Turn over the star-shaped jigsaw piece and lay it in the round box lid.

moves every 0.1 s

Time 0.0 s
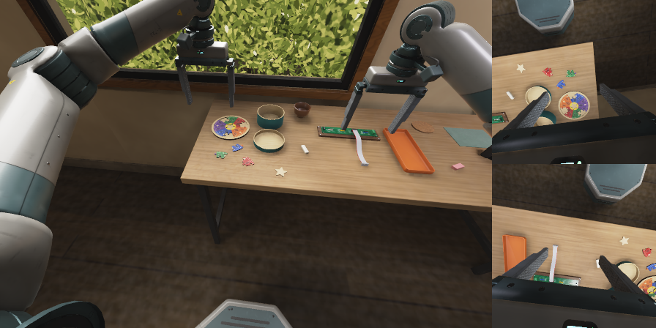C547 R592594371500600500401500511128e634560305 L472586395500600500401500511128e408543343

R499499499500500500489 L499499499
R488502499500496500500e497496503
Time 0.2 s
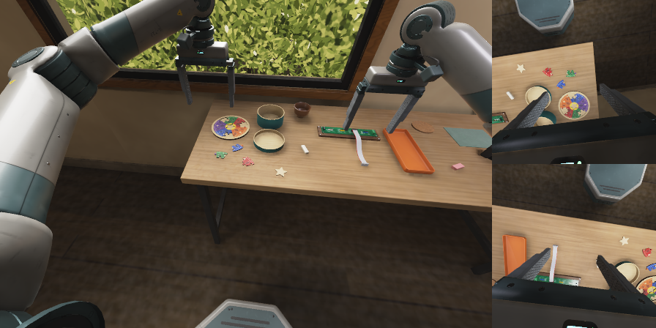C547 R592594371500600500401500511117e634560305 L472586396500600500401500511128e408543343

R471507498500491500488e494486507
R453512497500485500500e489478512 L500499499
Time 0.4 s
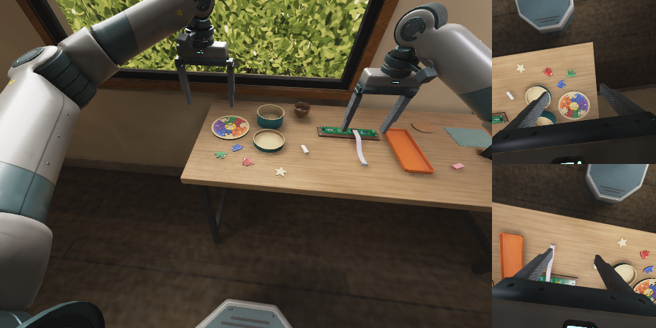C547 R588595371500600500400500506105e633559306 L471586396500600500401500511128e408543343

R440516496500481500489e486473514
R435519495500478500500e480471518 Le503499501
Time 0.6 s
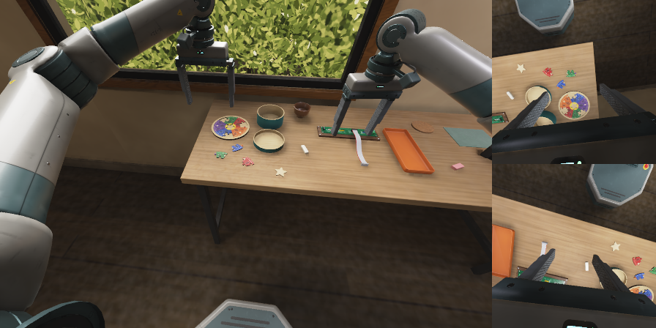C547 R579598371501600500400501496094e632555308 L472586396500600500401500511128e409543343

R433522495500478501488e475478521 Le503498501
R434525495500477501500e471492523
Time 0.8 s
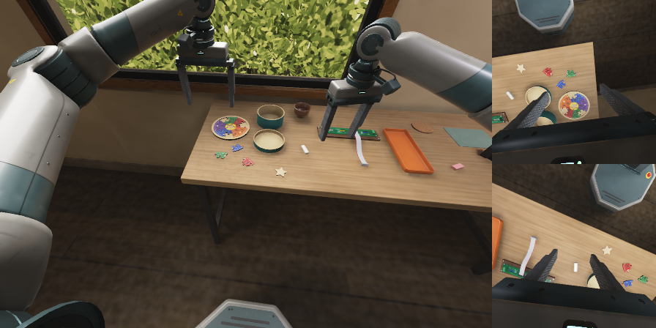C547 R568601370501600500401501483082e628551311 L472586396500600500401500511128e409542343

R434527495500477501489
R436530496500477501500
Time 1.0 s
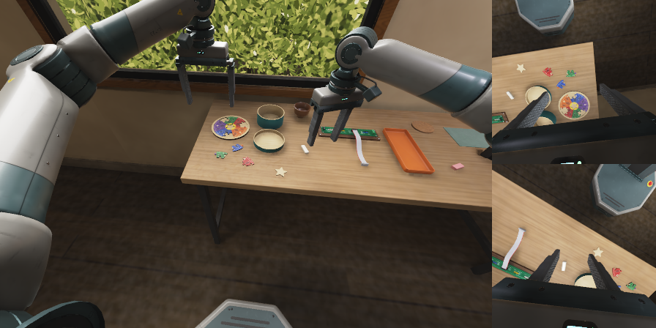C547 R558606370501600500404500471071e624550314 L472586396500600500401500511128e409542343

R438534496500477501489
R442538496501478501500
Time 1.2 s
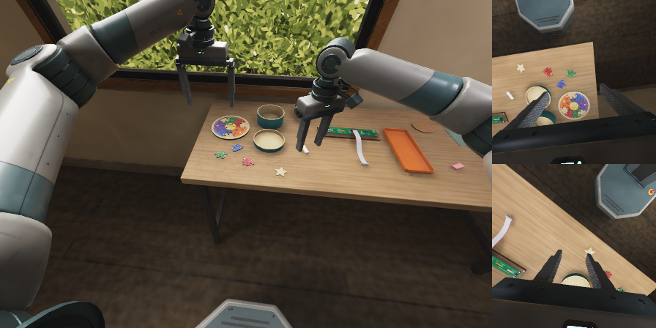C547 R549611369500600500408500460060e618553318 L472586396500600500401500511128e409542343

R447543496501478500500
R456544497501481500500
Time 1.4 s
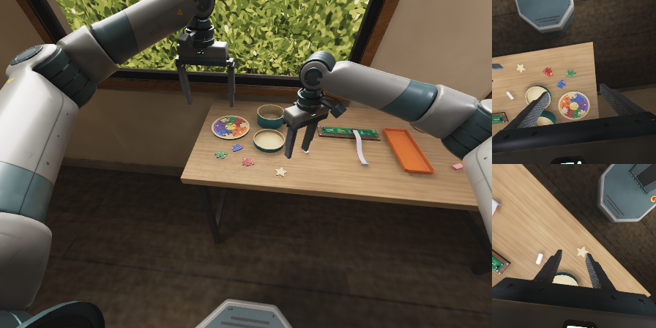C547 R541618369501600500414500449060e612557321 L472586396500600500401500511128e409542343

R466545497500483500500
R477541498500488501500e483522506
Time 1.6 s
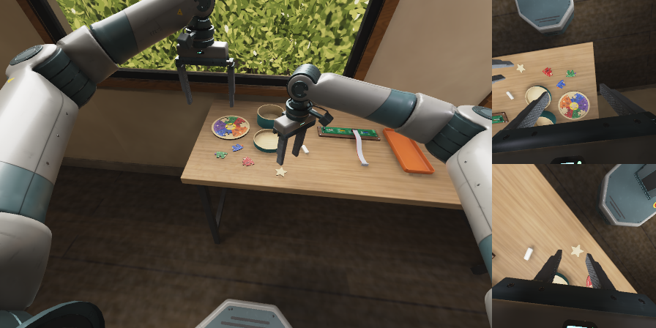C547 R535625369501600500419500442060e608561323 L472586396500600500401500511128e409542343

R487537498
R493527499
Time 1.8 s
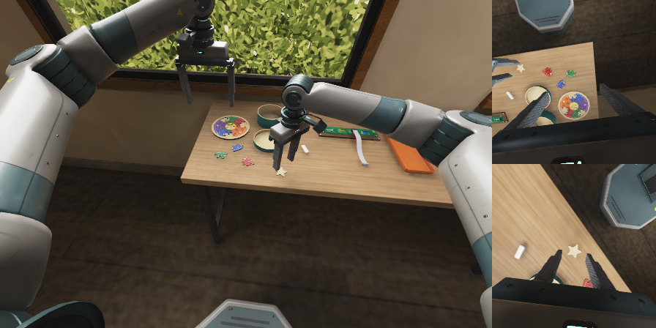C547 R533631369500600500421500439060e606564324 L472586395500600500401500511128e409542343

hold
R499506499
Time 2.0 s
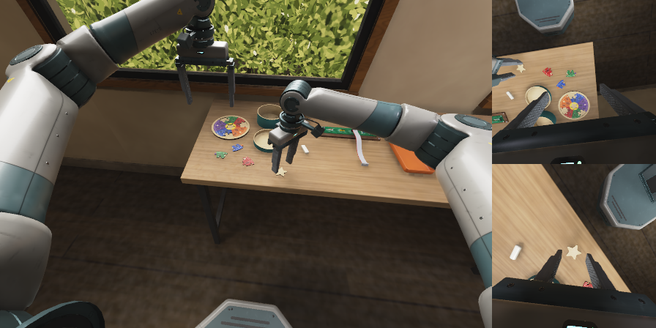C547 R533633369500600500421500438060e605566324 L472586395500600500401500511128e409542343

hold
hold
hold
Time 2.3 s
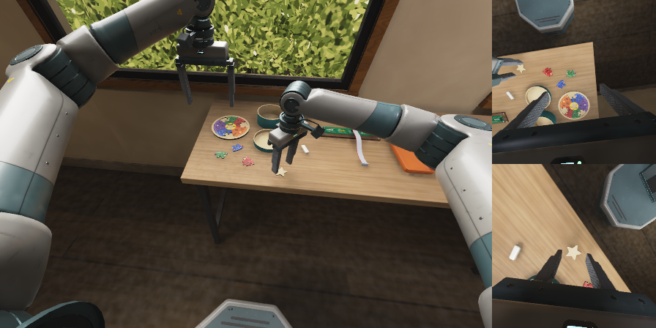C547 R533634369500600500421500438060e605566324 L472586396500600500401500511128e409542343

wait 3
R501498498
hold
